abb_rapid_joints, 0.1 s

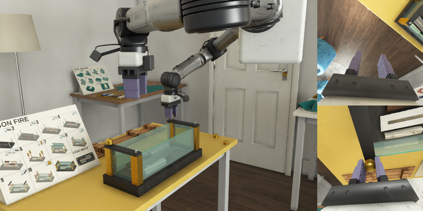R joints 51 57 -87 109 59 -69 79, 403 -293 989, 0 1 -100, 37 93 1, 26. L joints 78 82 -84 135 85 -87 53, 340 360 1228, 0 0 -100, -1 -100 0, 44. Torso joints 577. Base. Camera 74 1080 1369, 27 -94 -23, -96 -27 -3
T_ROB_R: MoveAbsJ [50.7,57.0,-86.9,109.2,59.1,-69.4,78.8], vmax, fine, tool0;
T_ROB_R: g_MoveTo 25.9;
T_ROB_L: MoveAbsJ [78.0,82.5,-84.2,135.4,84.6,-86.6,52.5], vmax, fine, tool0;
T_ROB_L: g_MoveTo 44.0;
Set_torso [576.9];
Set_base [0.0,0.0,0.0];

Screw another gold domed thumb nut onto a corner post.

T_ROB_R: MoveAbsJ [51.5,56.7,-88.6,108.5,59.0,-68.3,79.1], vmax, fine, tool0;
T_ROB_R: g_MoveTo 0.0;
Set_base [0.1,-0.1,0.0];
